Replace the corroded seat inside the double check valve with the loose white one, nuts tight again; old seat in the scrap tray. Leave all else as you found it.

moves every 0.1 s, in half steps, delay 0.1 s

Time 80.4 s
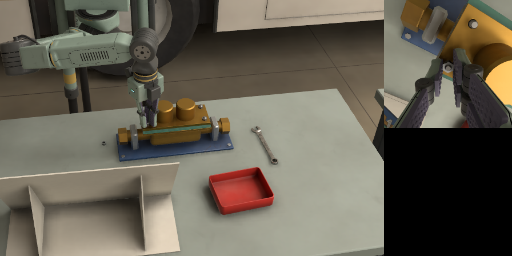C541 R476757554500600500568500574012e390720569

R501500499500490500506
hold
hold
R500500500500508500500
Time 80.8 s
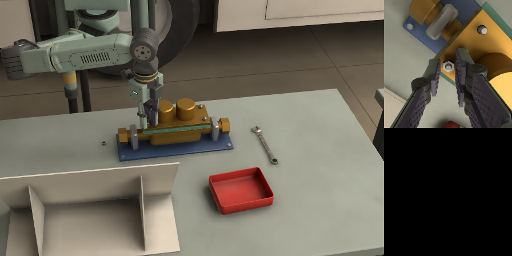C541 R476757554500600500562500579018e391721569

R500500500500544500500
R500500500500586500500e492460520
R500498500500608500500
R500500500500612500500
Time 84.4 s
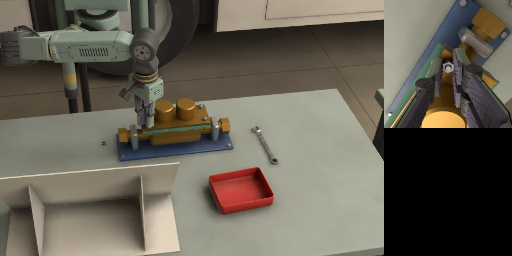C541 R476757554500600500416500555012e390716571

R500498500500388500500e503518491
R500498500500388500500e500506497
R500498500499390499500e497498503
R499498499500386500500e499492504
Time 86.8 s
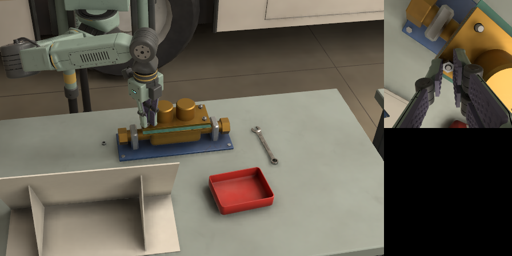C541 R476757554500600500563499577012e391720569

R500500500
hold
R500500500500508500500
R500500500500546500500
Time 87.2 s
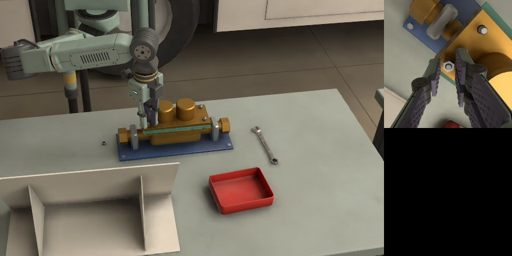C541 R476757554500600500562500579018e391720569

R500500500500586500500e490458521
R500498500500606500500
R499500501500612500500
R500500500500614500500e497470517
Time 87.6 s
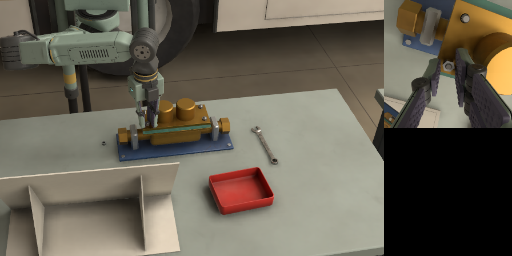C541 R476756554500600500595500530018e389711574

R500500500500612500500e499484510
R500500500500612500500e500500500
R500500500500614500500e499502499
R500500500500614500500e500504497
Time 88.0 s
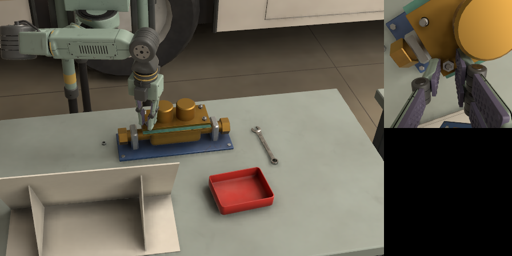C541 R476757554500600500588500452018e389710575

R500500500500612500500e500506497
R500500500500612500500e500500500
R500500500500614500500e500504497
R500498500500612500500e500494503
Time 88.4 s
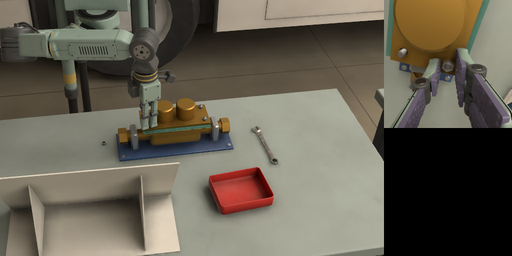C541 R476757554500600500526500404018e389710574

R501500501500614500500e500500500
R500500500500612500500e500496503
R500500500500612500500e500502500
R500500500500612500500e500504497
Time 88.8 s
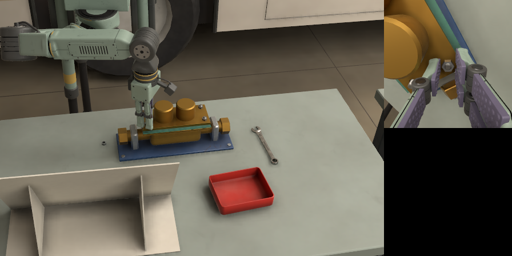C541 R476757554500600500449500414018e389710575

R500500500500614500500e501500499
R500500500500612500500e500504497
R500500500500614500500e501494504
R500500500500612500500e501498501
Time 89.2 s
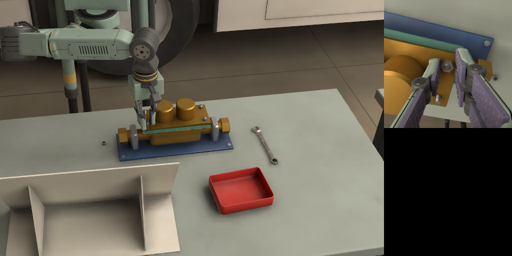C541 R476757554500600500402500478018e389710575

R500500500500612500500e501496501
R500500500500612500500e500502497
R500500500500614500500e500504497
R500500500500614500500e501498501
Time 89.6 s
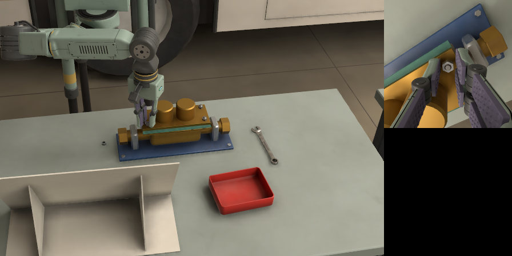C541 R476757554500600500416500554018e389710574

R500500500500606500489
R500500500500570500500
R500500500
hold
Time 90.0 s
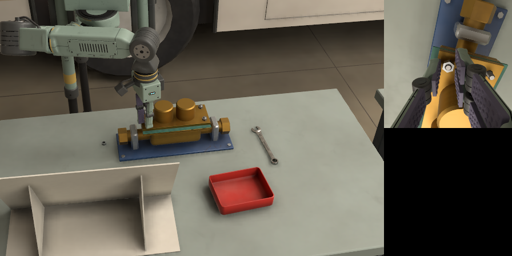C541 R476757554500600500463500593013e389706577

hold
R500500500500500500500
hold
hold
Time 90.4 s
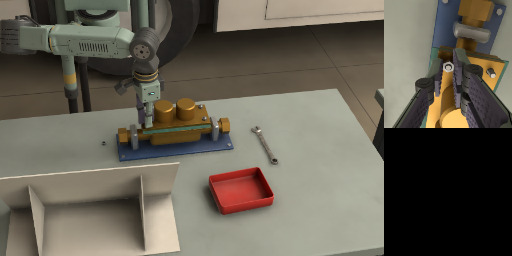C541 R476757554500600500463500593012e389706577

R500500500500456500500
R500500500500410500500e501548473
R500500500500388500500
R500500500500388500500
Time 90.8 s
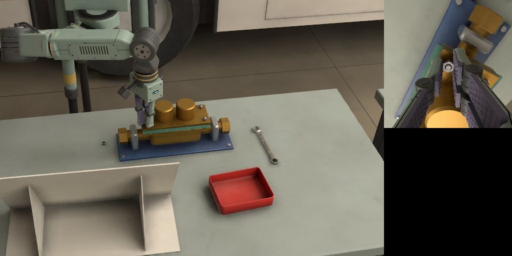C541 R476757554500600500422500563012e390713573

R500500500500388500500
R499500499500388500500e503518491
R499500499500388500500e500506497
R499500499500386500500e497496503
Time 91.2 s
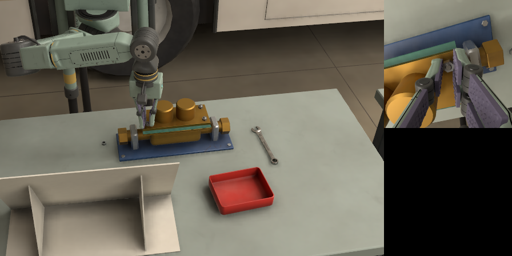C541 R476757554500600500401500489012e390718570

R499500499500386500500e501504499
R499500499500390500500e500500500
R499500499500388500500e499492504
R499500499500388500500e499496501
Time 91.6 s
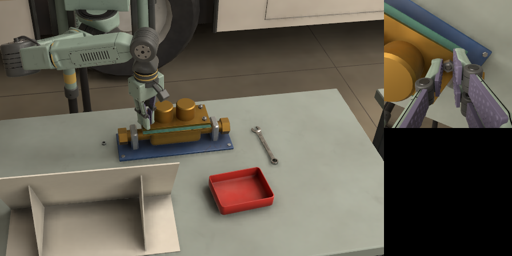C541 R476756554500600500440501420012e390718570

R499500499499388499500e499498501
R499500499499388499500e499504499
R499500499500390500500e500500500
R500500497499386501500e501502499
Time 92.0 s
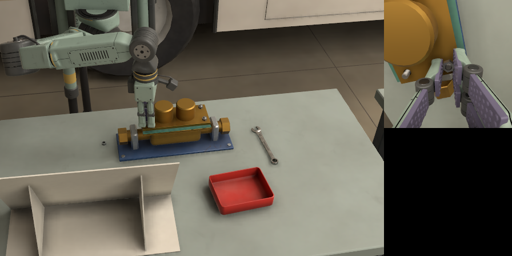C541 R476756554500600501516500401012e390718570

R500500497497388500500e499492504
R500500497499386499500e500502500
R500500497500388500500e499496501
R500500497500386500500e503506497
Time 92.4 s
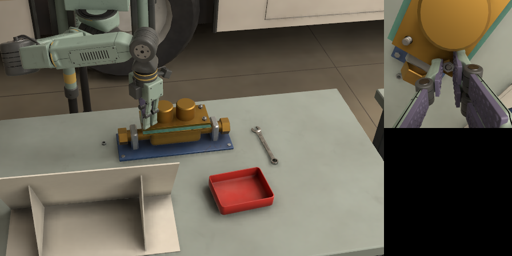C541 R476756554500600501582500443012e390718570

R501500499499388499500e499498501
R501500499499390499500e499498501
R501500499499390499500e499492504
R501500499500388500500e501502499
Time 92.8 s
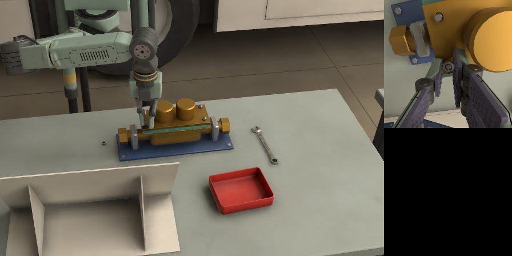C541 R476756554500600500598500519012e390718570

R500500500500390500500e500498500
R500500500500402500500
R500500500500434500500
R500500500500468500510
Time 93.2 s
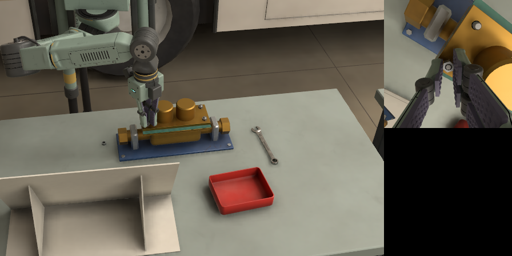C541 R476756554500600500565500576012e391720569

R500500500500490500506
hold
hold
R500500500500508500500
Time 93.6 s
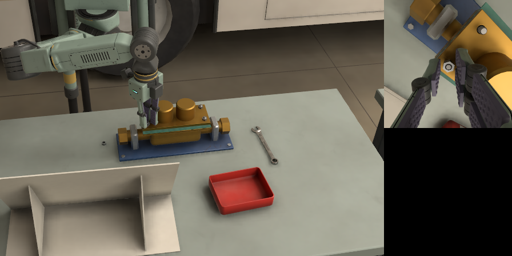C541 R476756554500600500562500579018e391720569

R500500500500544500500e493476513
R500500500500586500500
R500498500500610500500
R500500500500612500500
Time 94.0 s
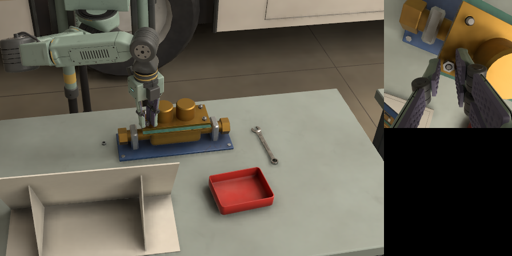C541 R476756554500600500592500540018e390714572

R500500500500614500500e496468518
R500500500500610500500e497482511
R500500500500614500500e499500501
R500500500500614500500e499502499
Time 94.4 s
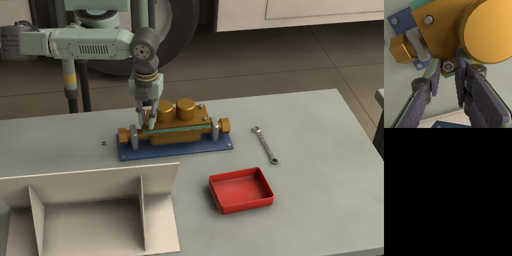C541 R476756554500600500592500461018e390709575

R500500500500612500500e499504499
R500500500500610500500e500504497
R500500500500612500500e500500500
R500500500500614500500e500504497
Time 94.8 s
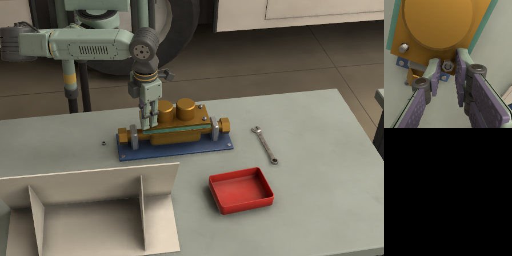C541 R476756554500600500536500407018e389710574

R500500500500614500500e499494504
R500500500500612500500e501498501
R500500500500612500500e500496503
R500500500500612500500e501502499
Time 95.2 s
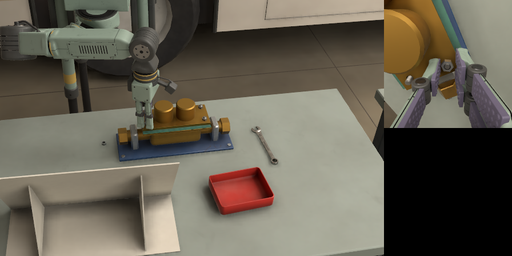C541 R476756554500600500457500410018e389710575

R500500500500612500500e500504497
R500500500500614500500e501500499
R500500500500612500500e503504497
R500500500500614500500e503500500
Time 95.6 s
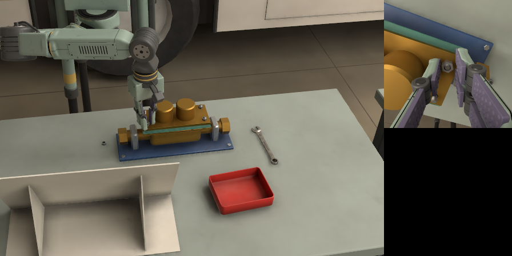C541 R476756554500600500405500467018e389710574

R500500500500614500500e501502499
R500498500500610500500e500492503
R500500500500612500500e501496501
R500500500500614500500e501502499
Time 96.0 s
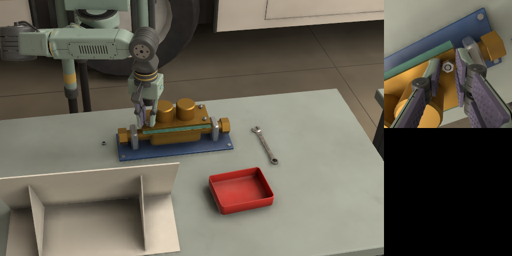C541 R476756554500600500411500546018e389709575

R500500500500614500500e501498501
R500500500500606500489
R500500500500570500500
R500500500500530500500
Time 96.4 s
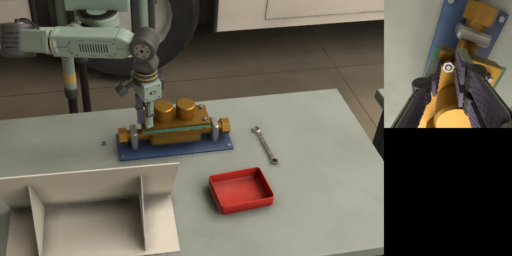C541 R476756554500600500460500592013e389706577

hold
hold
hold
hold
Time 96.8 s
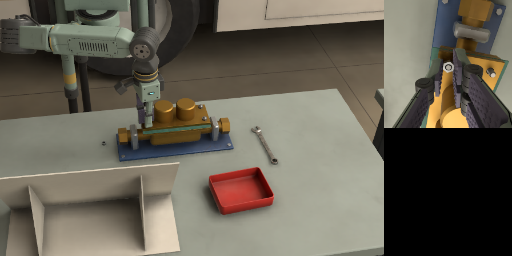C541 R476756554500600500463500593012e389706577

R500500500500456500500
R500500500500412500500e501546473
R500500500503388500500
R500500500501390501500
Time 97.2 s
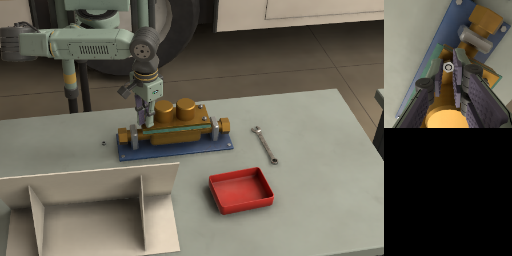C541 R476756554500600500423500564012e390713573

R500500500500390500500
R499500501500390500500e501524490
R497500500500388500500e499508499
R497500500500390500500e499494504
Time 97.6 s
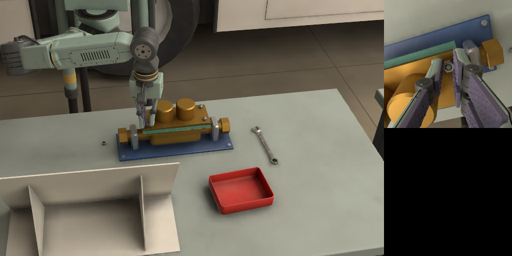C541 R477756554500600500400500491012e391718570

R499500499500388500500e500500500
R499500499500390500500e499498501
R499500499500390500500e497502500
R499500499500390500500e499498501
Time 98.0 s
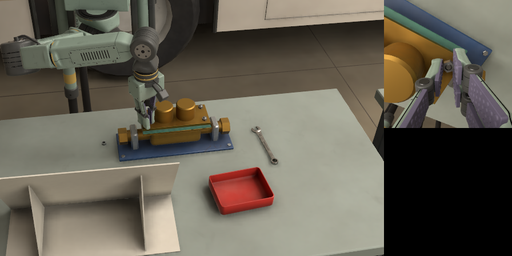C541 R477756554500600500436500423012e390718570

R499500499500388500500e499504499
R499500499500390500500e499498501
R499500499499388499500e497492506
R499500499499388499500e497496503
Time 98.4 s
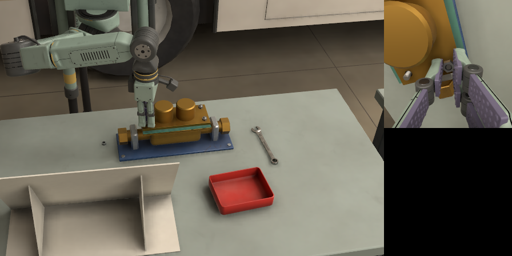C541 R476756554500600500511500401012e390718570

R500500497500390500500e499498501
R500500497499390501500e501500499
R500500497499388499500e501496501
R500500497499390499500e497502500
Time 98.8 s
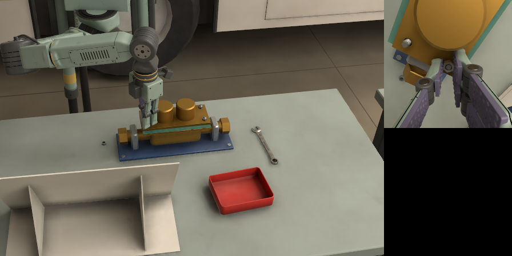C541 R476756554500600500578500438012e390718570

R500500497499390499500e500500500
R501500499500390500500e503504497
R501500499500390500500e503498500
R501500499499388499500e501502499
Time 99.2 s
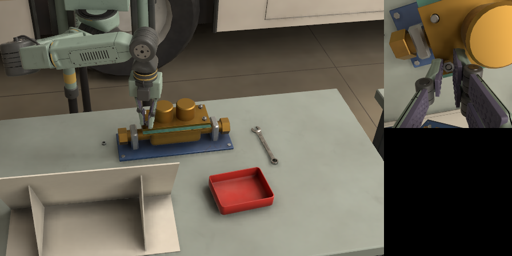C541 R476756554500600501599500511012e390718570

R501500499499388499500e499492504
R501498499499394499500e499498501
R500492500500432500500
R500486500
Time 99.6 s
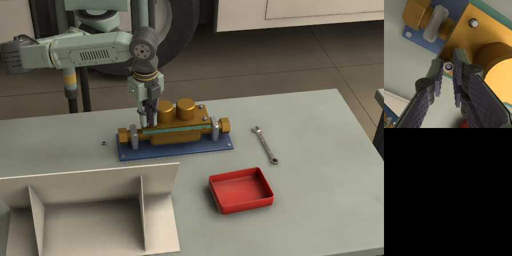C541 R476755554500600500570500572012e390718570

R500484500
R500484500
hold
hold
